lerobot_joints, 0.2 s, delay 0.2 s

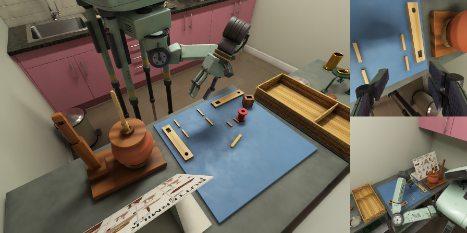R joints -60 81 53 121 57 99 -48, 570 -67 175, -10 -53 -84, -33 -78 53, 60. Torso joints 618. Base. Camera 910 -485 622, -52 44 -73, 67 74 -4
{"j1.pos": -60.5, "j2.pos": 81.4, "j3.pos": 53.0, "j4.pos": 120.6, "j5.pos": 57.0, "j6.pos": 99.0, "j7.pos": -48.3, "grip.pos": 50, "t1.pos": 617.9, "forward.pos": 0.0, "left.pos": 0.0, "turn_left.pos": 0.0}

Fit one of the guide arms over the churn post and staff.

{"j1.pos": -70.6, "j2.pos": 79.8, "j3.pos": 56.1, "j4.pos": 119.3, "j5.pos": 55.4, "j6.pos": 99.3, "j7.pos": -21.0, "grip.pos": 50, "t1.pos": 618.6, "forward.pos": 0.0, "left.pos": 0.0, "turn_left.pos": 0.0}
